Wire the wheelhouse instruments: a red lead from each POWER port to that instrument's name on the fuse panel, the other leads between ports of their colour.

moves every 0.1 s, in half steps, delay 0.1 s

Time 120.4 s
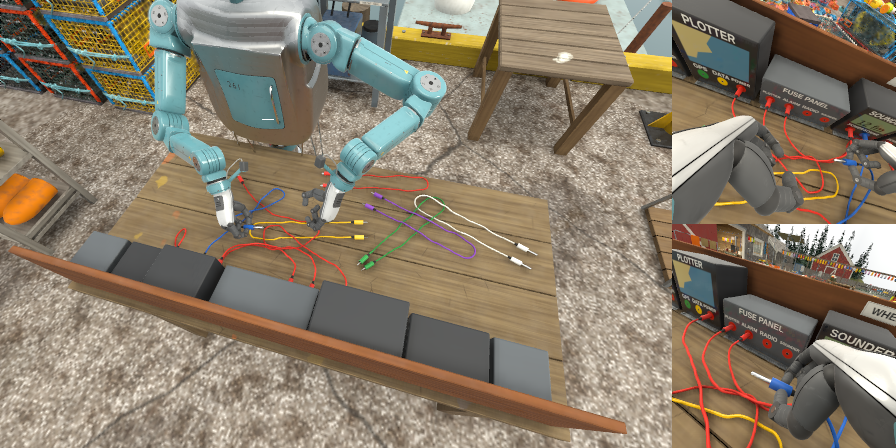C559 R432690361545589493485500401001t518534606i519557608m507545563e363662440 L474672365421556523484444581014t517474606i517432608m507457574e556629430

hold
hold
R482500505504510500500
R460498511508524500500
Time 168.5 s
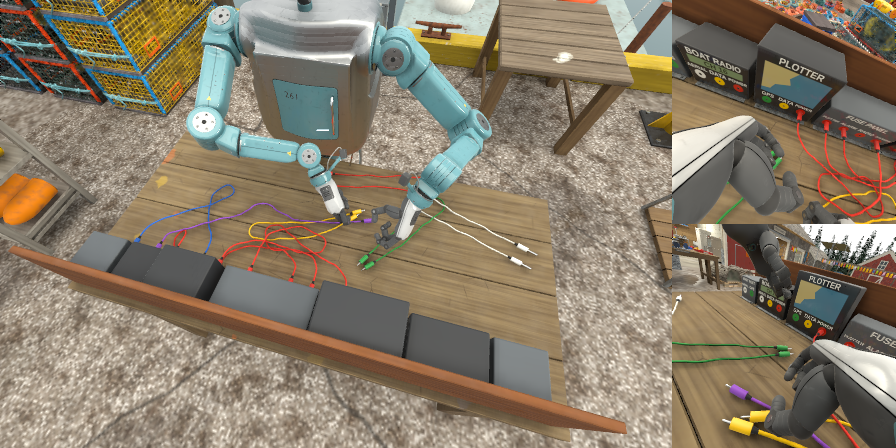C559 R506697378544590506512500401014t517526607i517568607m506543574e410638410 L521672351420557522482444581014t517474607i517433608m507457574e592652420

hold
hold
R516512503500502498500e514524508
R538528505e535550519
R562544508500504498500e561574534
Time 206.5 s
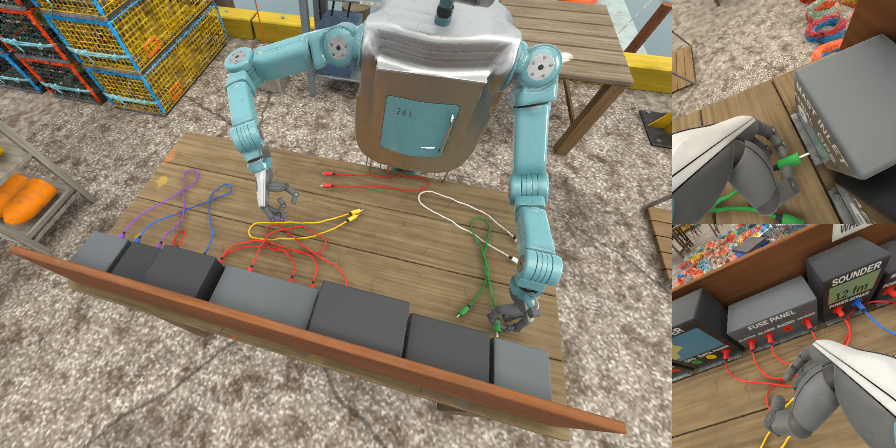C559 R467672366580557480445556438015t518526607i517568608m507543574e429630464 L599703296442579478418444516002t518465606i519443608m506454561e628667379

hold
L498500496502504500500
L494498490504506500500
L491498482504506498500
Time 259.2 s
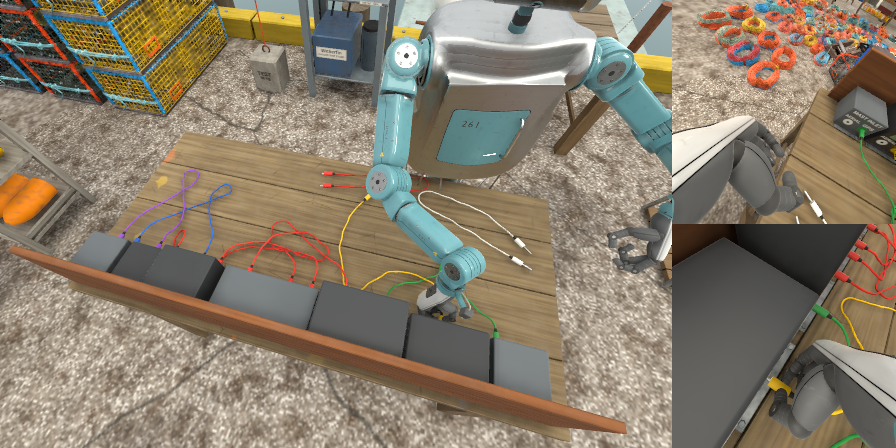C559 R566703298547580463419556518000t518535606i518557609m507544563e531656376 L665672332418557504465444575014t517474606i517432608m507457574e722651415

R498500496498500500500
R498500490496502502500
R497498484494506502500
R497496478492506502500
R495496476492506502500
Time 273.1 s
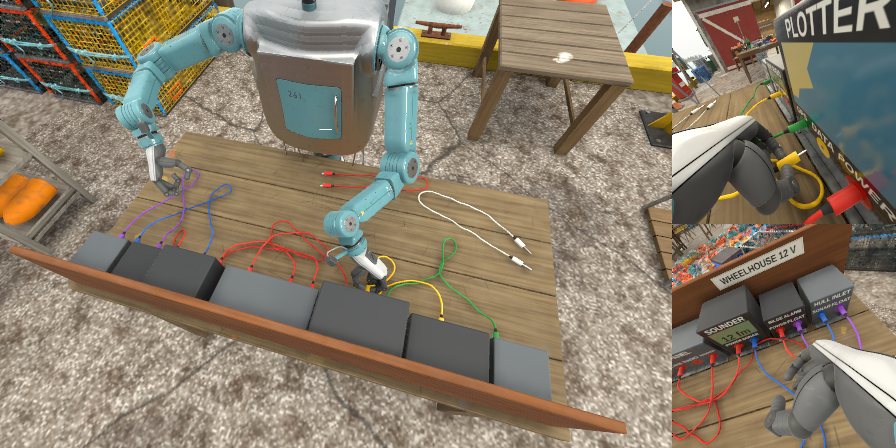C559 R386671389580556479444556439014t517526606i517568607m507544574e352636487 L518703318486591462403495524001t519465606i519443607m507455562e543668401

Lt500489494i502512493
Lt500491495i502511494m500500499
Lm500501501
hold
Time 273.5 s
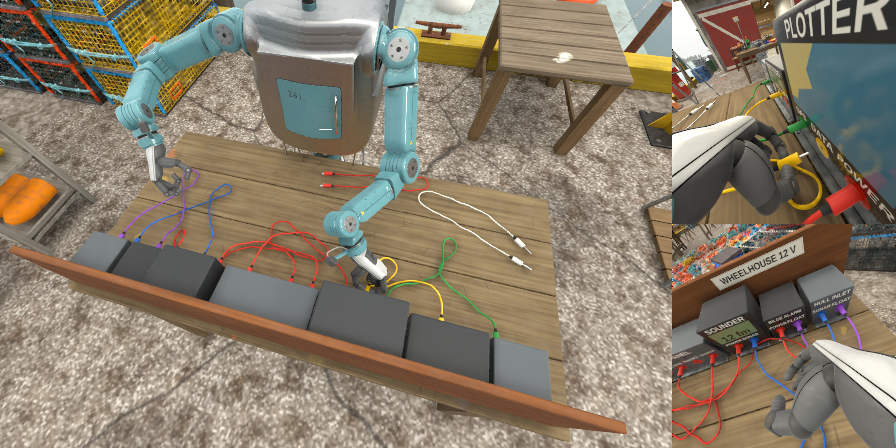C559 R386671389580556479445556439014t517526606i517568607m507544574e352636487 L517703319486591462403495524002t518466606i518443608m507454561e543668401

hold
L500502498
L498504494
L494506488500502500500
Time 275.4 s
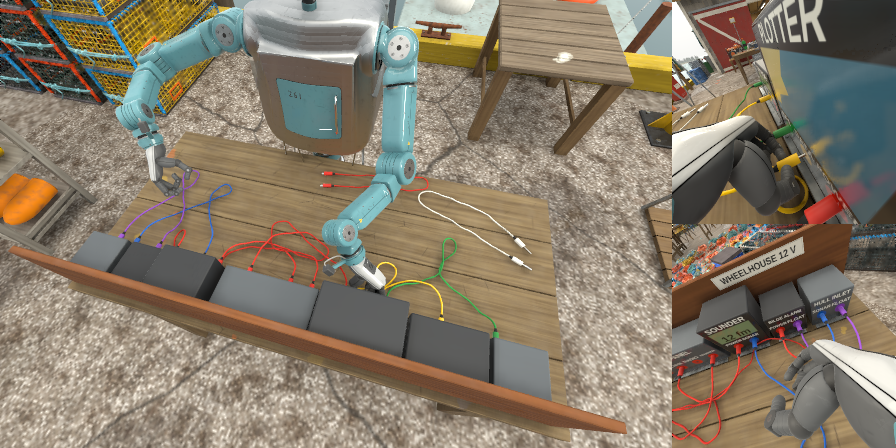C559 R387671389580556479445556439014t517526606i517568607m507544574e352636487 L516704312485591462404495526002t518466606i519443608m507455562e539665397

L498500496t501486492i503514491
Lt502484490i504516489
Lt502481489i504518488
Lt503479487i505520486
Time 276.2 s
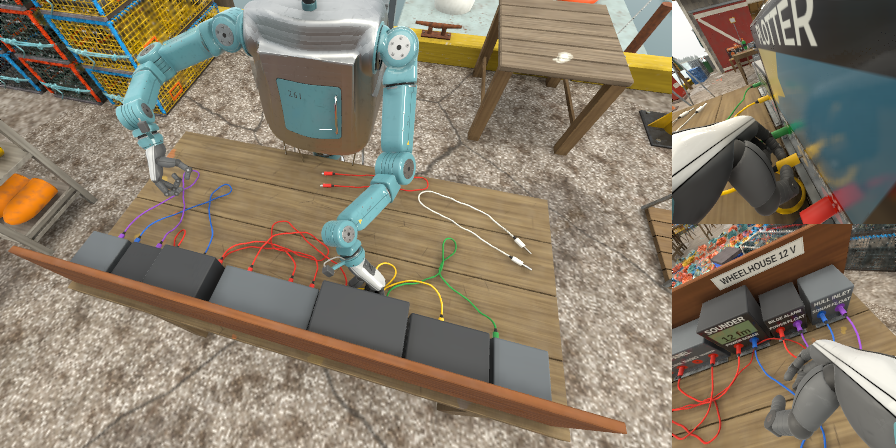C559 R387671389580556479445556439014t517526606i517568607m507544574e352636487 L515704311485590459403495526001t517465606i518443608m507455563e539665397

L489494478488500504500
L489496478490500504500
L491494484
L490496486
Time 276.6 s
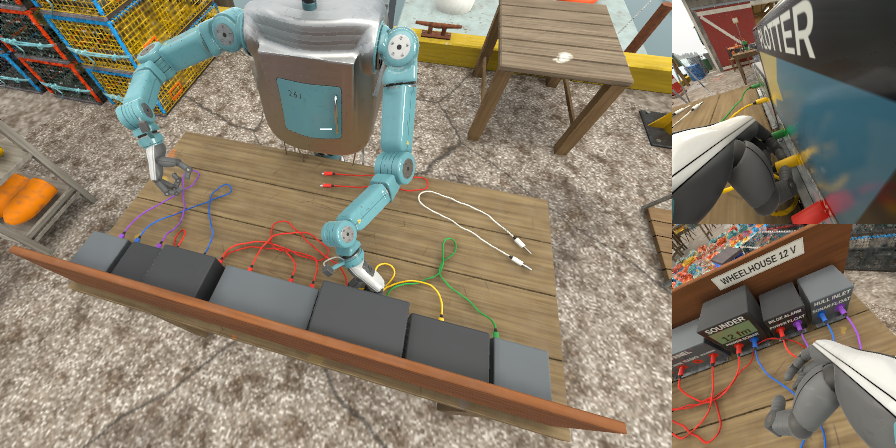C559 R387671389580556479444556438014t517526606i517568607m507544574e352636487 L515703309484588455403495525001t515465606i518443608m507455563e538665397

hold
hold
L496498496t504482489i504518488
L500500502t501493497i501507497
L502500504t500501500i500500501e514502502
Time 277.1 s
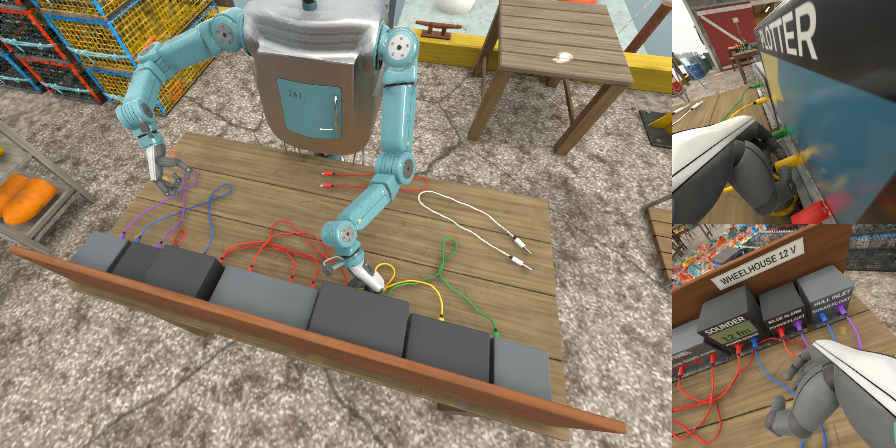C559 R386671389580556479444556439014t517526606i517568607m507544574e352636487 L515703309483587454403495525001t516465606i518443609m507455563e539666398

Li500499500
Lt499502499i500499499
L500500502t499503500i500498499
L500492504t499506501i499493499m500501502
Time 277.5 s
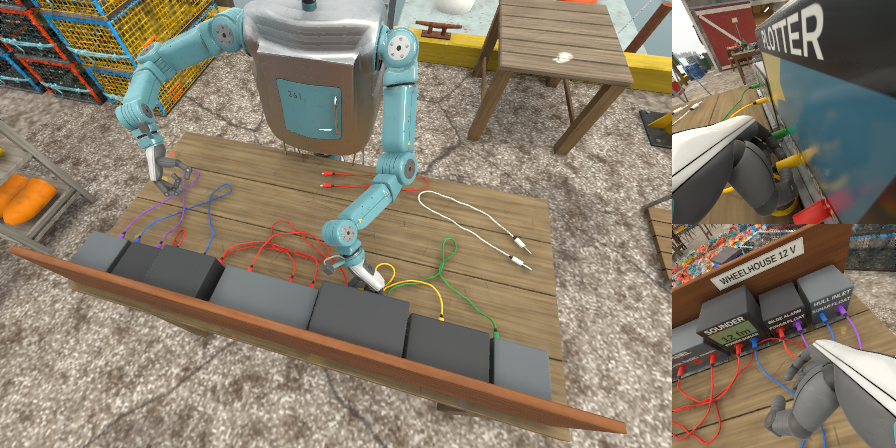C559 R386672389580556479444556439014t517526606i517568607m507544574e352636487 L515703310483587454404495526006t515469606i518440609m507455563e540666398

L504482510t501510502i499489499m500501505
L509466524t502505500i499493499m500502507
L519456537500498500500t502501499m500501507
L546460546500488500500m500500506
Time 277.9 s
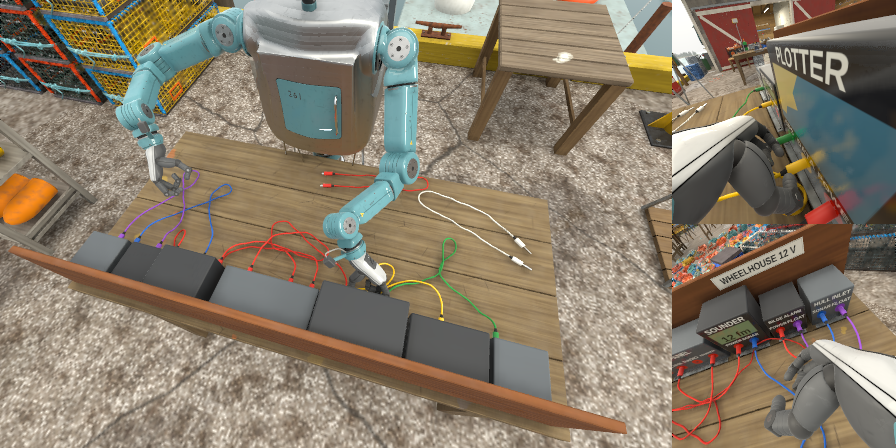C559 R386671389580556479445556439014t517526606i517568607m507544574e352636487 L517697314483587454403495525016t516475607i517432607m507457570e544667400

L574474549500480498500i500501500
L597490545502472498500m499500503
L611500542502466498500e557508526
L617504542502464498500e559504528
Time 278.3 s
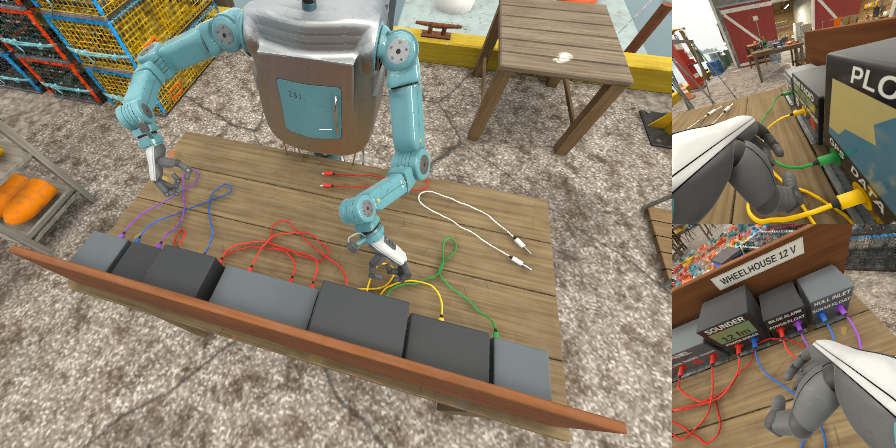C559 R386672389580556479445556439014t517526606i517568607m507544574e352636487 L540693325494588452400496503014t517474606i517432607m506457574e555670406

L617502542502464498500e555502530
L617502542502464498500e549502530
L617502542502464496500e547500530
L617500540502464496500e545496528
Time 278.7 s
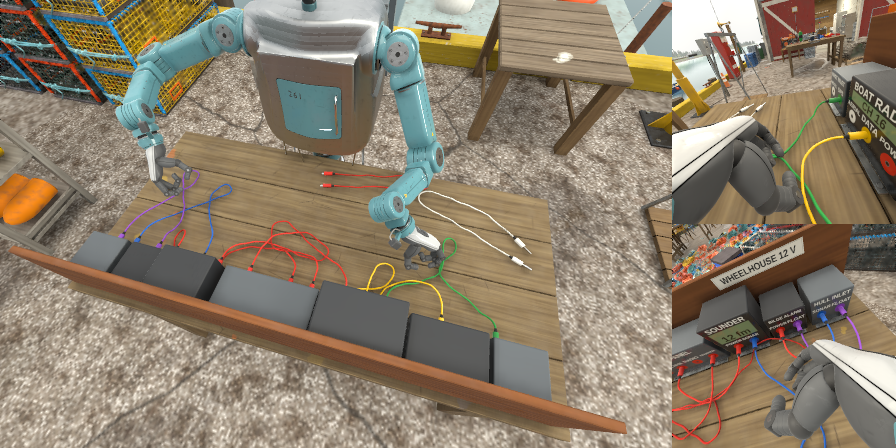C559 R386672389580556479445556439014t517526606i517568607m507544574e352637487 L562694333506588453402497481014t517474606i517432607m506457574e566671412

L617500540502464498500e545492528
L615502542502464498500
L615502542502464498500
L615504542502464498500
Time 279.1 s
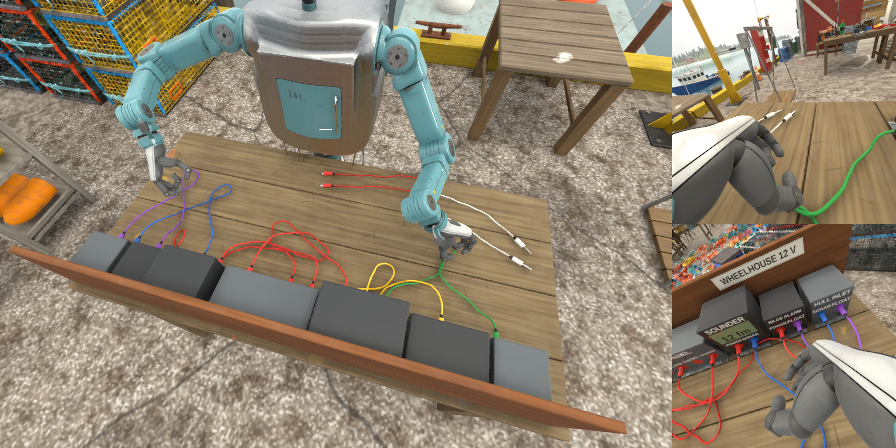C559 R386671389580556479445556439014t517526606i517568607m507544574e352636487 L590694343520589458412498453014t517474606i517432607m506457574e575669418

L615506540502464498500
L615508540502464498500
L611510540502466498500
L589508533502474498500
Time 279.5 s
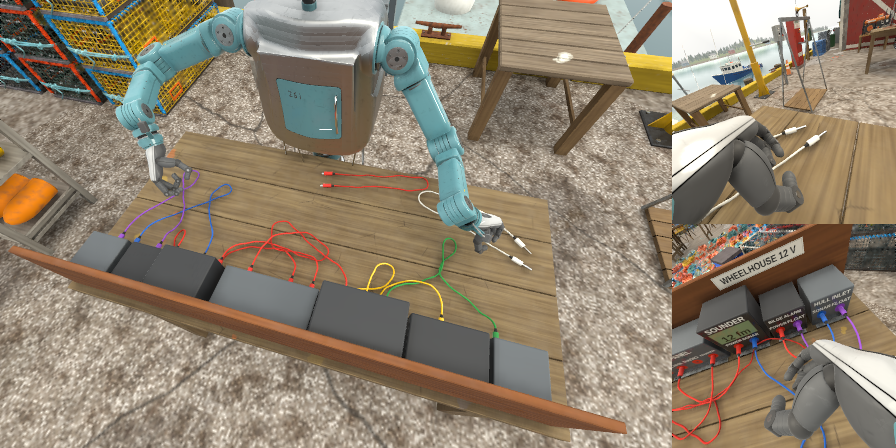C559 R386671389580556479445556439014t517526606i517568607m507544574e352636487 L614696352530589466426499432014t517474606i517432607m506457574e581667422

L561504522502482500500
L532500511500490500500
hold
hold
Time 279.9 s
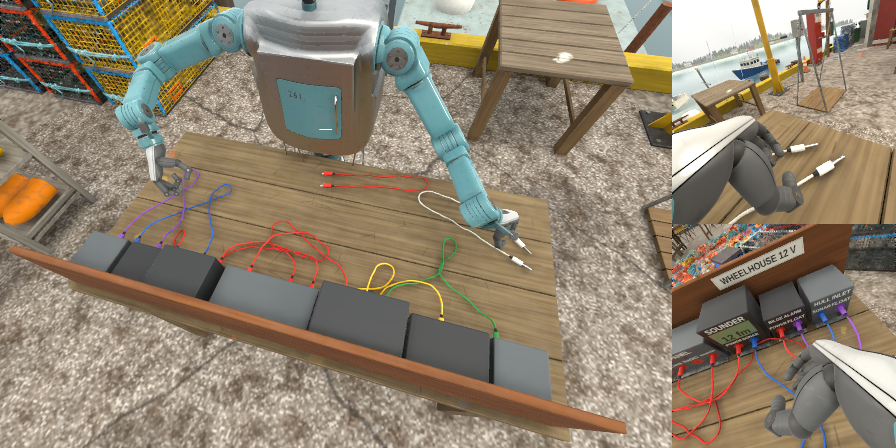C559 R386671389580556479445556439014t517526606i517568607m507544574e352636487 L620696354532589468431499428014t517474606i517432607m506457574e583666422

hold
hold
L510516490500504500500
L523532481500510500500
L537550471502518498500
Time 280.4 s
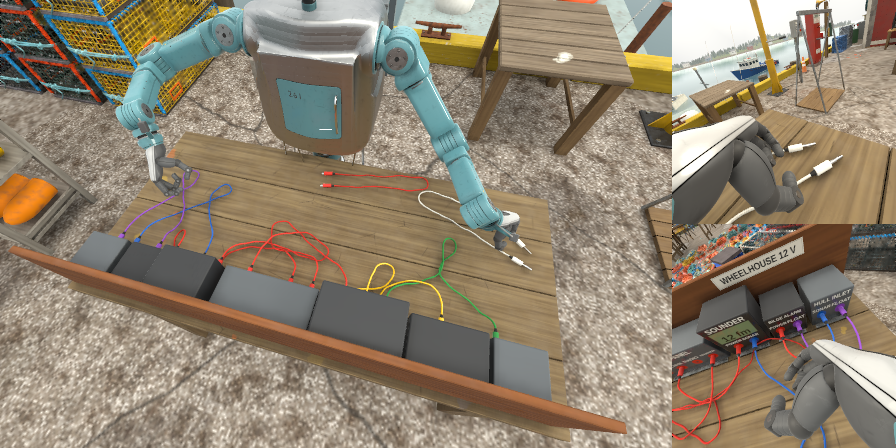C559 R386671389580556479445556439014t517526606i517568607m507544574e352636487 L623701351531589467427500431014t517474606i517432607m506457574e583666422

L545562466502522498500e508490490
L537558469500518500500
L527544477498510500500
L514528486
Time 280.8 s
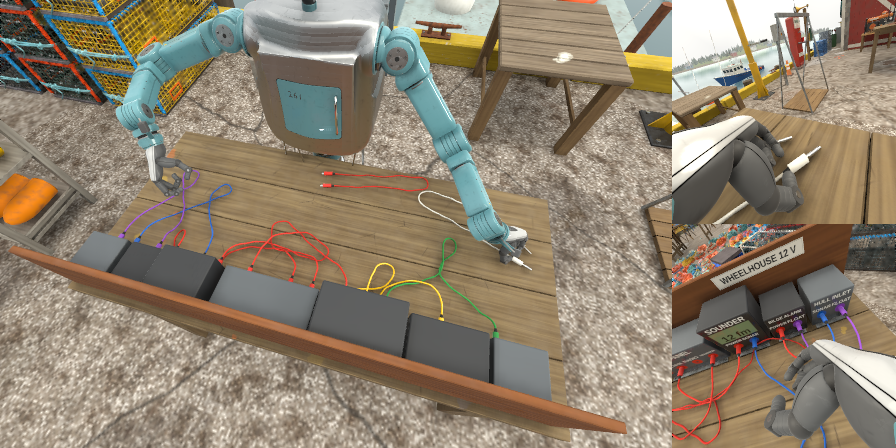C559 R386671389580556479444556439014t517526606i517568607m507544574e352637487 L630712346528589464421500439014t517474606i517432607m506457574e583664419

L506516492500502500500
L502508496
L500504500
hold
hold
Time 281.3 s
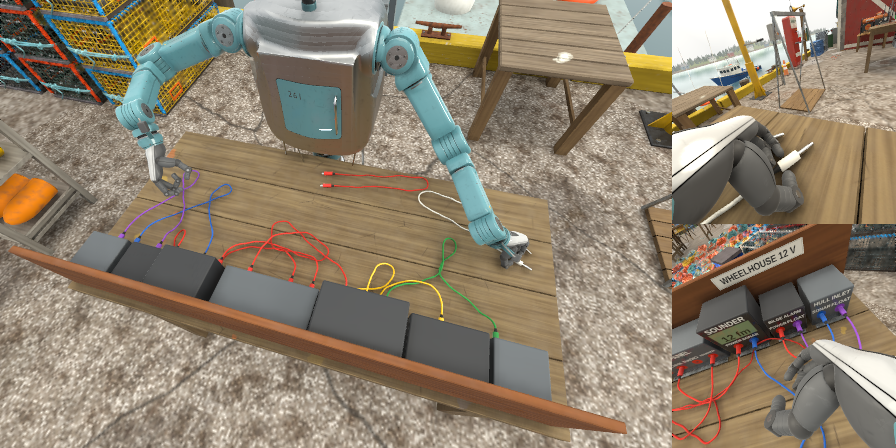C559 R386671389580556479445556439014t517526606i517568607m507544574e352636487 L631713345527589464420500440014t517473606i517432607m506457574e582664418

Lt500496500i500505500
hold
hold
Lt500497500i500505500
Li501505500
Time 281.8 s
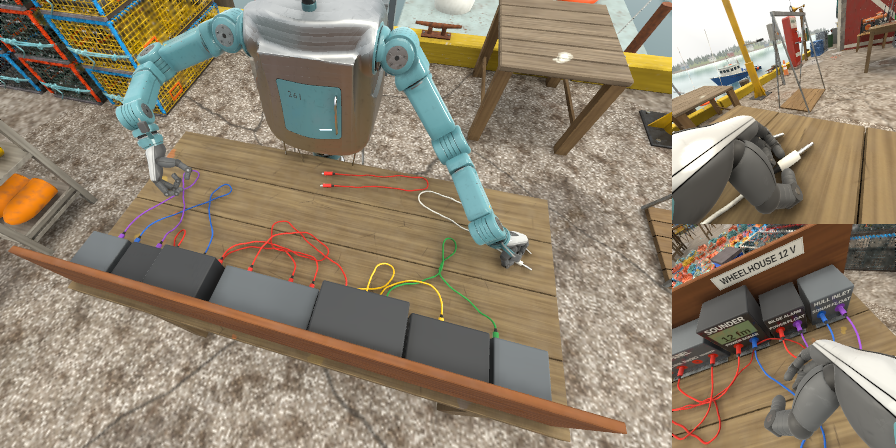C559 R386671389580556479445556439014t517526606i517568607m507544574e352637487 L631713345527589464420500440008t518470606i518436608m506457574e582664418

hold
Lt500498500i501505500
Lt500497500i500505500
Lt500498499i500503498m500499500
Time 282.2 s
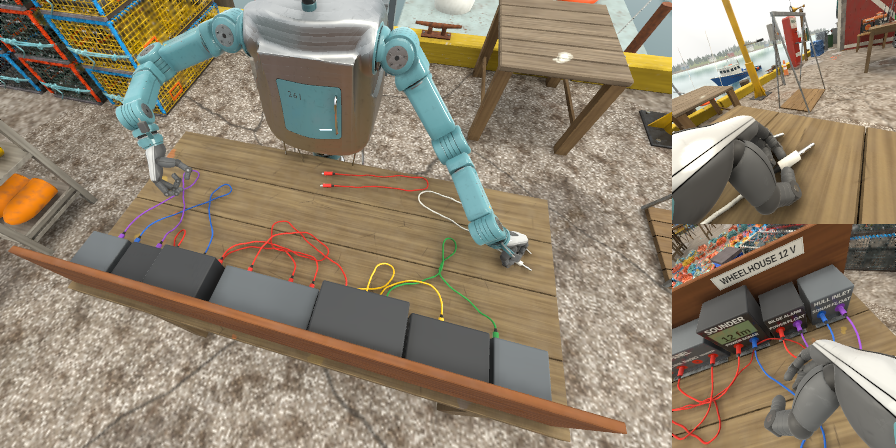C559 R386671389580556479445556439014t517526606i517568607m507544574e352637487 L631713345527589464420500440004t518468606i519442608m506457574e582664418

Lt501488494i502511493m500500498
Lt502480488i504518487m501500497
Lt503478487i505520486m500500497
L500498500t503481490i504519488m500500497
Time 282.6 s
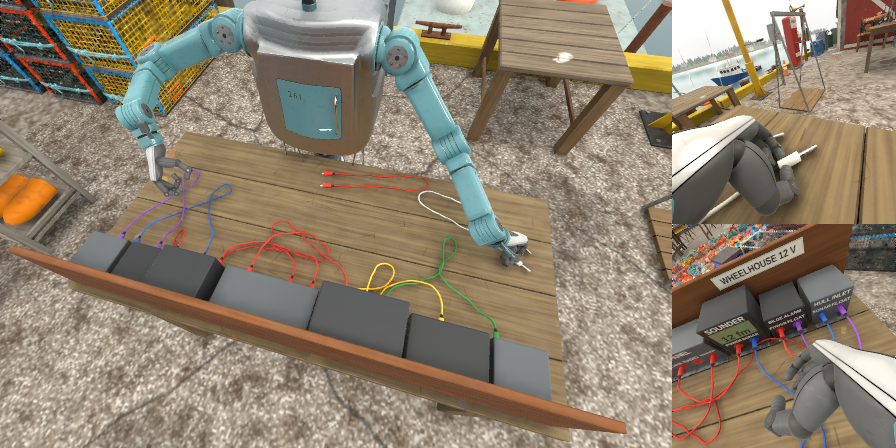C559 R386671389580556479445556439014t517526606i517568607m507544574e352637487 L631713345527589464420500440000t517465604i519443607m506457571e582664418

L500492500t502485493i503515491m500500497
L500474500t502489496i503512494m500500497
L500452502t502491496i502510494m500500497
L498432504m500500497
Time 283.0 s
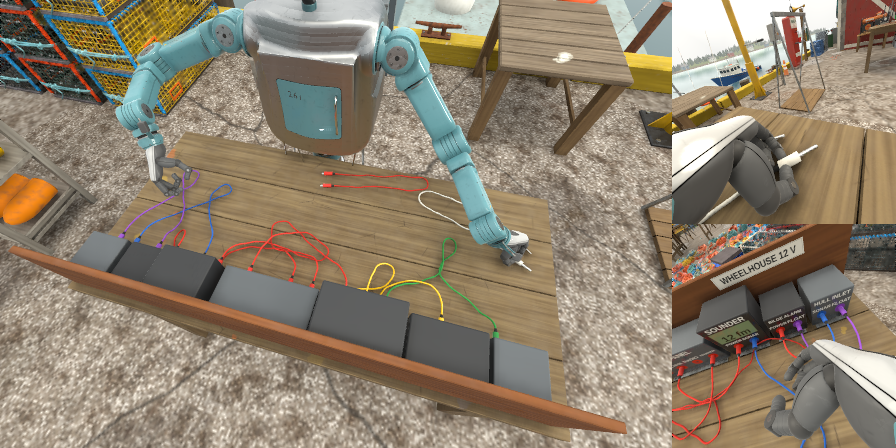C559 R386671389580556479445556439014t517526606i517568607m507544574e352637487 L631710345527589464420500440000t517465605i518443608m506457568e584663419

L496416504
L496418504t501489495i502512493m500500497
L498438504t502487493i503514491e518482501
L498462502m500499498e514486500
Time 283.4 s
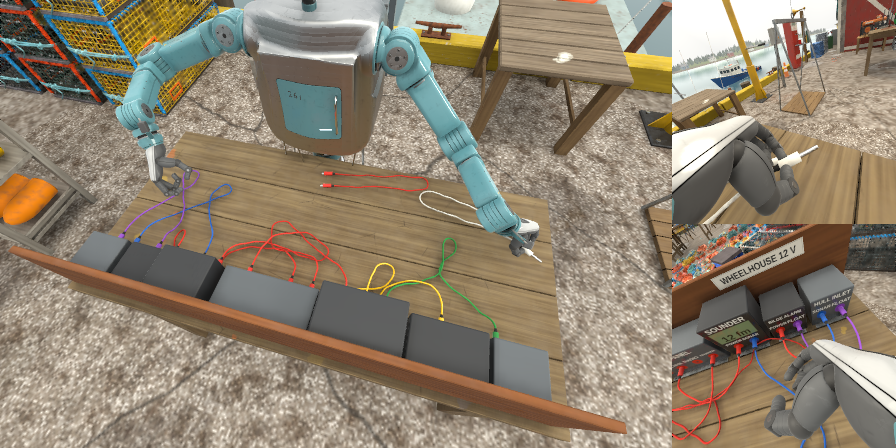C559 R386671389580556479445556439014t517526606i517568607m507544574e352636487 L630693346527589464420500440000t517465605i519443608m506457565e588660419

Lt501491496i502511494m500499498
hold
Lm500499499
Lt502491496
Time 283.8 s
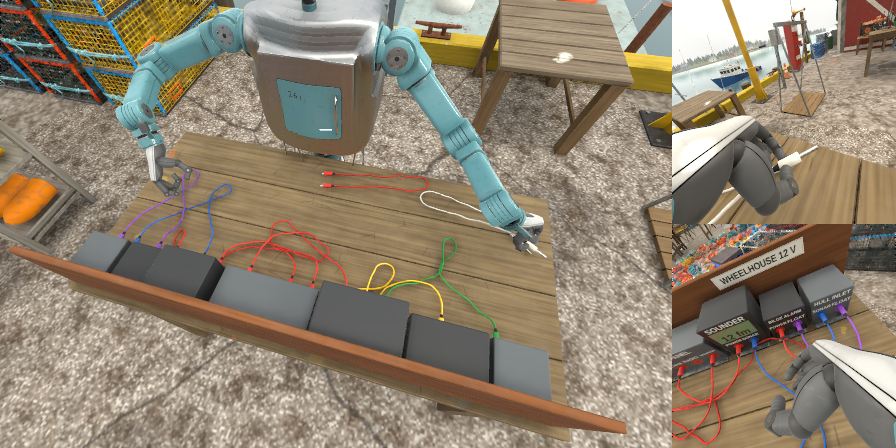C559 R386671389580556479445556439014t517526606i517568607m507544574e352637487 L630690346527589464420500440001t517465605i518443608m506456563e589659419

B500501500
B500507500
B500519500
B500532500
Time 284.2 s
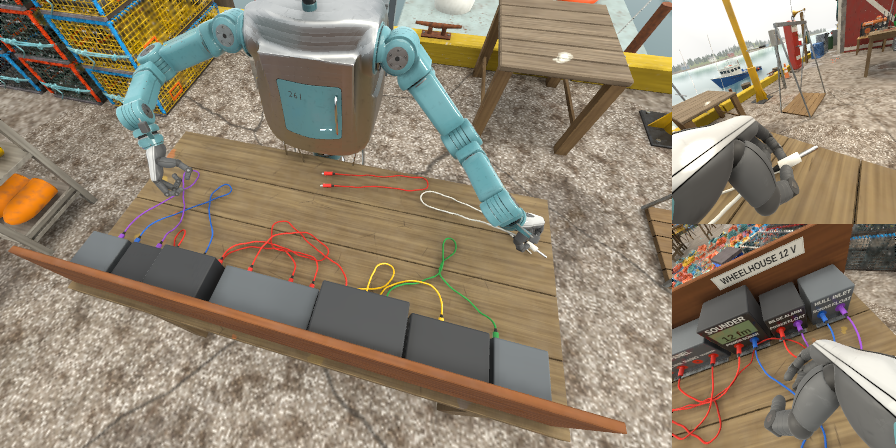C559 R388672388580556479445556439014t517526606i517568607m507544574e356636486 L631690345528589464420501440001t518465605i518443608m506455562e592659418

B500544500
B501553501
B501558501
B500560500
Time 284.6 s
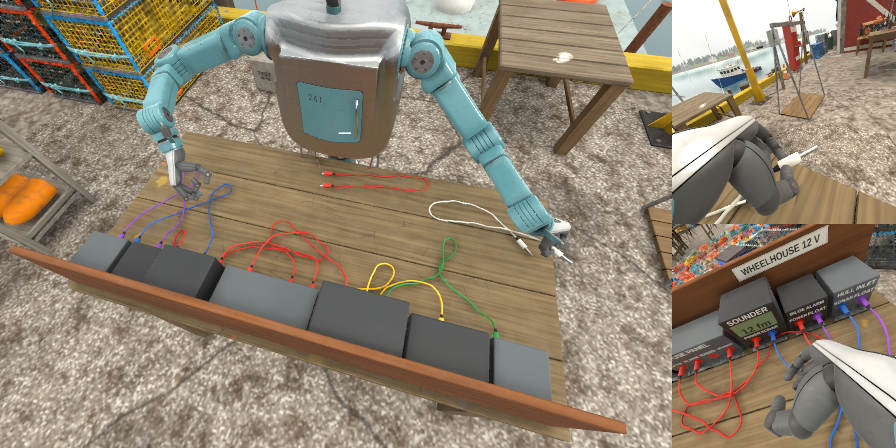C559 R408671382580556479445556438014t517526606i517568607m507544574e377637480 L652690340528589464420500440002t518465605i518443608m506455562e614659412

B500559500
B501555500
B501548500
L498498500 B500539500
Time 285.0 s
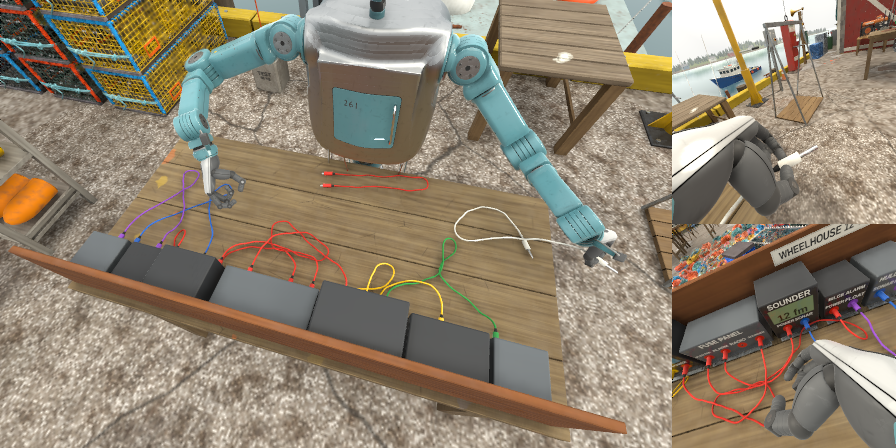C559 R436671375580557479445556439014t517526606i517568607m507544574e401637473 L679690332527589464420500440002t518465605i518443608m506455562e638659406

B500527500
B500514500
hold
hold
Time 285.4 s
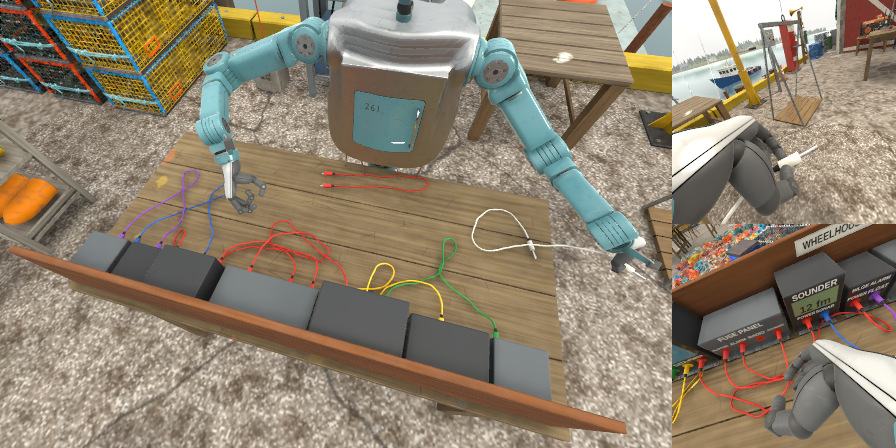C559 R444671373580557479444556439014t517526606i517568607m507544574e409637471 L687690330527589464420500440002t518465605i518443608m506455562e646659404

hold
hold
hold
hold
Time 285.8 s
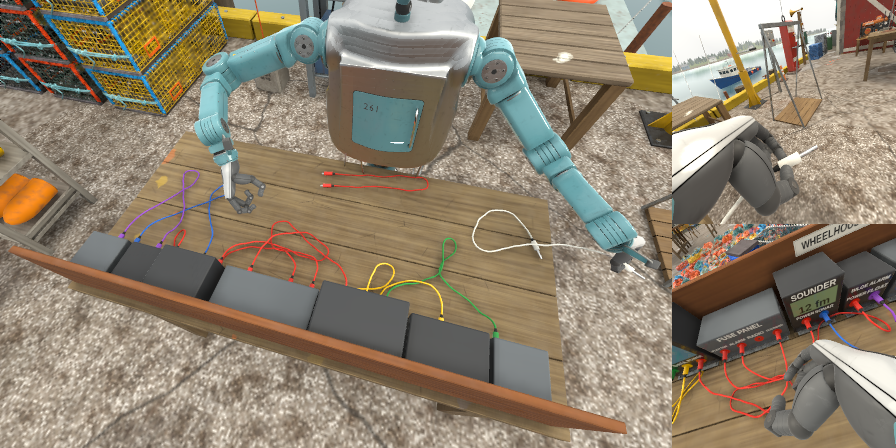C559 R443671373580556479445556438014t517526606i517568607m507544574e408637471 L687690330527589464420500440002t518465605i518443608m506455562e645659404

hold
L478498497498506504500
L452498494498512508500
L420496491496520514500
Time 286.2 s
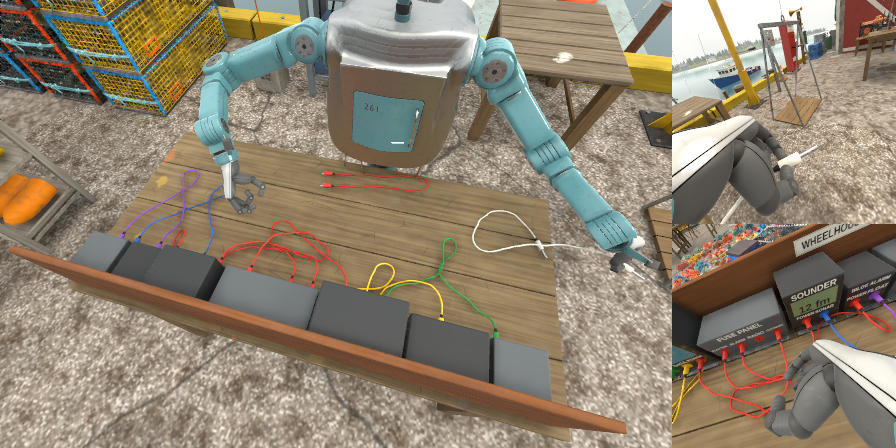C559 R443671373580556479445556439014t517526606i517568607m507544574e409637471 L682690330524590462418498443002t518465605i518443608m506455562e644661405

L394496486495526518500
L382496486495530520500t502489495i503512493e480522507
L380496486495530522500t502487494i503514491e478520503
L380496486497532522500t502485492i503516489e474520497
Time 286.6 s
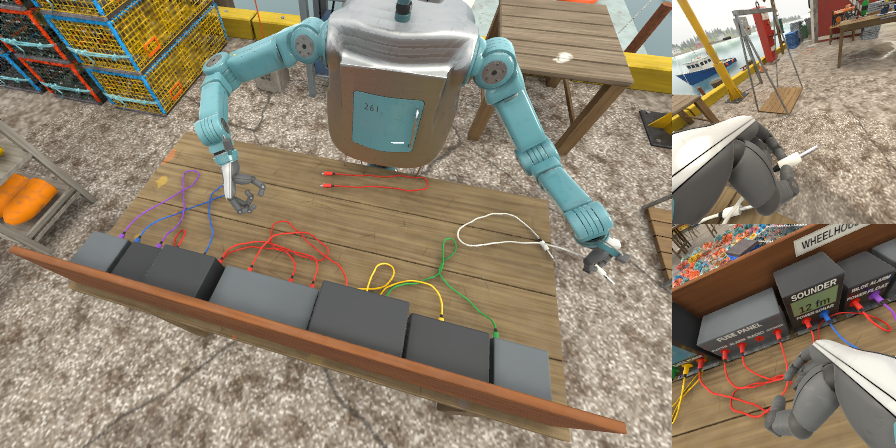C559 R443671373580556479445556439014t517526606i517568607m507544574e409637471 L657689327503590456409484461001t518465605i518443608m506455562e640666407

L378498484499532522500t503482490i504518487e468518491
L378500484499532522500t503480488i504520485e466516485
L380500484501532522500t503478486i504522483
L382502486501532522500t503480488i504520485
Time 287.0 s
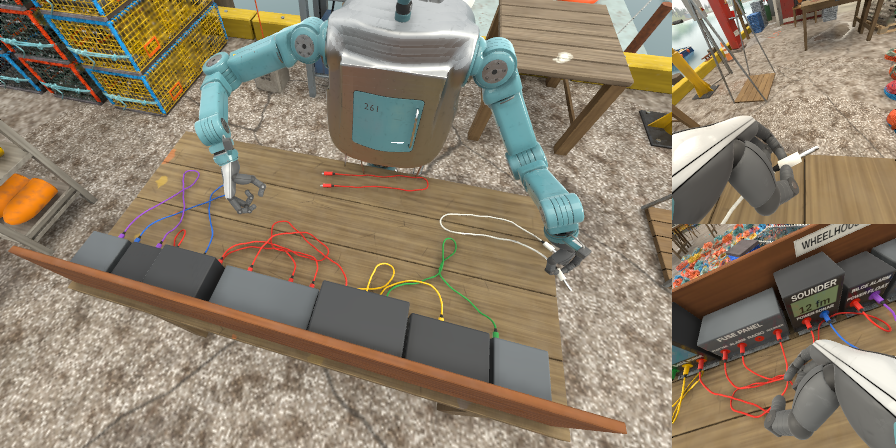C559 R443672373580556479445556438014t517526606i517568607m507544574e409637471 L634689324482589457406471480001t517465605i519443608m506455562e633669404

L382504484503532522500t503484491i503517488
L382512486503532522500t503488494i503514491m500499498
L382520486505532522500t502491496i502511494m500499499e457510481
L384526484505532520500e457508479
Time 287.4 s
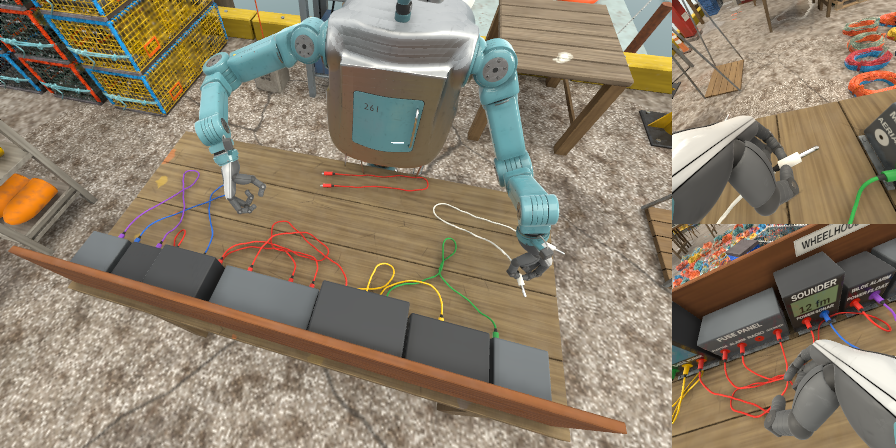C559 R443671373580556479445556439014t517526606i517568607m507544574e409636471 L604691321456584468411455504002t518465606i519443608m506454561e623672399

L389530482505530520500t502489495i503512493m500501501e455506478
L407538475505524516500t502487493i502514490
L431542464504518510500t502484492i503516489
L458538453502510506500t503482490i504518487
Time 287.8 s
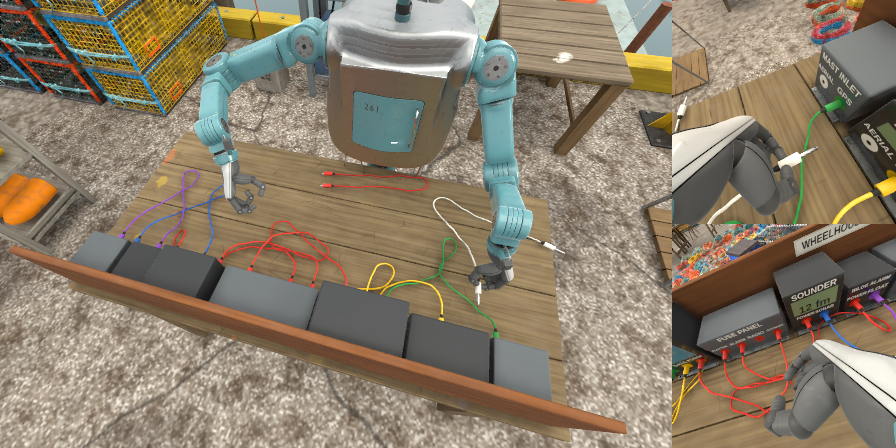C559 R443671373580556479445556439014t517526606i517568607m507544574e409636471 L585697317443580480418446516001t518465606i518443608m506455562e614673394

L478530447t503480488i504520485
L489518456t504478486i505521483
L497508470
L499502484t503480488i504520485
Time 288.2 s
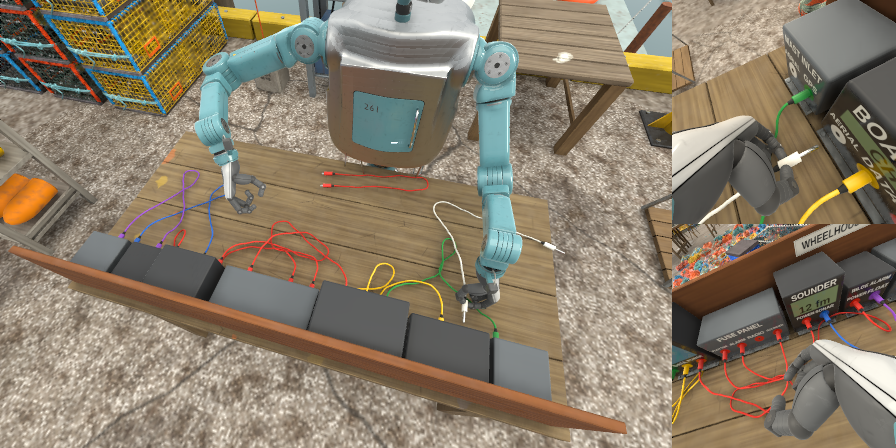C559 R443671373580556479445556439014t517526606i517568607m507544574e409637471 L580703307441579482419444518001t517465605i519443608m506455562e609670388

Lt503483491i504517488m500499499
Lt503487494i503514491
Lt502491496i502510494
hold
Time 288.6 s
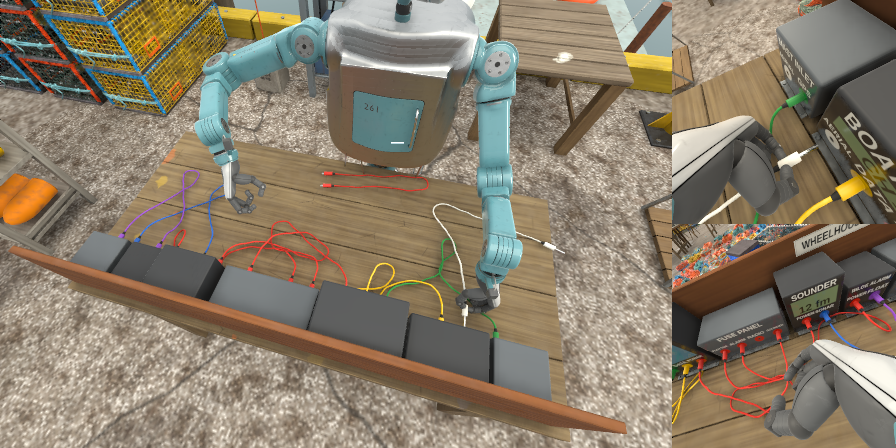C559 R443671373580556479445556439014t517526606i517568607m507544574e409637471 L580703306441579482419444518002t518465606i518443608m506454561e609669388

Lm500500501
L500500498
L498498492502502500500
L496498486
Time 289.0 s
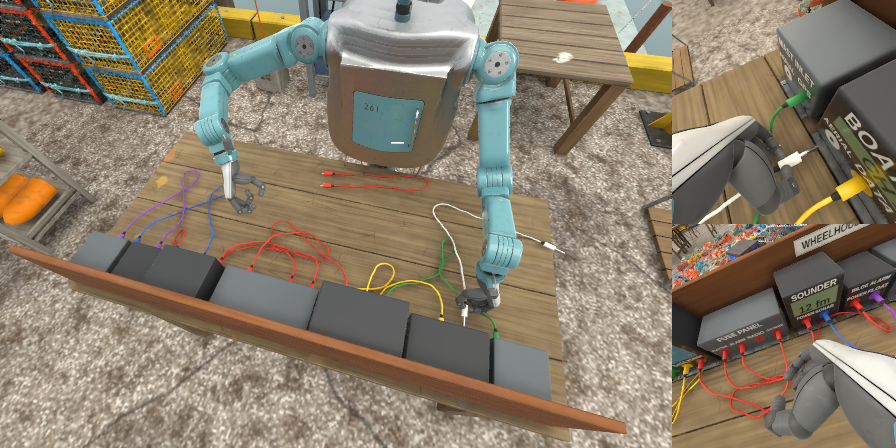C559 R443671373580556479445556438014t517526606i517568607m507544574e409637471 L580703306441579482419444518002t518466606i518443608m506454562e608669387

L495498482502502498500
L493500480502502498500
L495500478502502500500
L497500480
